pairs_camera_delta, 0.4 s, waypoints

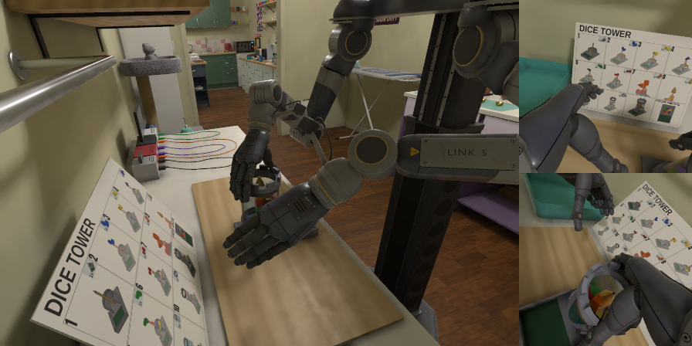R 5 34 675, 17 90 39, -51 42 -75, 96, tips 20 -29 115, 22 124 112, 4 115 120, -13 114 117, -27 109 99. L -2 103 501, -42 49 77, 71 -35 61, 96, tips 15 24 117, 21 -117 117, 4 -118 119, -13 -118 115, -28 -113 96. Base. Camera 502, -4 -89 -46

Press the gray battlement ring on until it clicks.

R: position x=-1 y=-4 z=-2 rotation rx=-0.3 ry=+0.0 rz=+0.3 thumb thumb_x=-9 thumb_y=-5 thumb_z=-7 index index_x=-1 index_y=+0 index_z=+0 middle middle_x=+0 middle_y=+8 middle_z=-6 ring ring_x=+0 ring_y=+10 ring_z=-7 little little_x=-1 little_y=+11 little_z=-10 | L: position x=+0 y=+1 z=+0 rotation rx=-0.1 ry=+0.0 rz=+0.1 thumb thumb_x=+0 thumb_y=+0 thumb_z=+0 index index_x=+0 index_y=+0 index_z=+0 middle middle_x=+0 middle_y=+0 middle_z=+0 ring ring_x=+0 ring_y=+0 ring_z=+0 little little_x=+0 little_y=-1 little_z=-2 | base forward=+0 left=+0 turn_left=+0.0
